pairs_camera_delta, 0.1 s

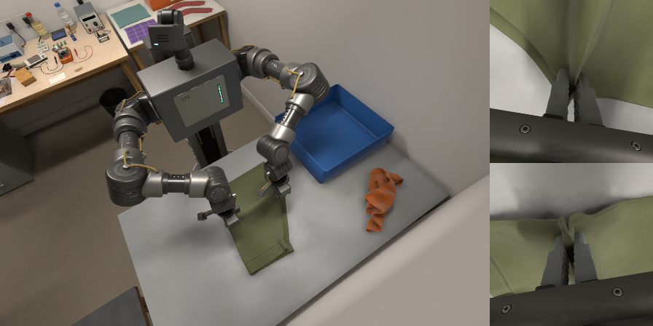R -54 225 948, 9 52 85, -51 -71 49, 8. L 129 122 991, 9 53 85, -51 -71 49, 8. Camera 996, -9 -53 -85

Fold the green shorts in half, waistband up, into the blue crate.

R: position x=-1 y=-6 z=-9 rotation rx=-0.1 ry=-0.1 rz=-0.1 grip=-1 | L: position x=-1 y=-5 z=-9 rotation rx=+0.0 ry=+0.0 rz=+0.0 grip=-1
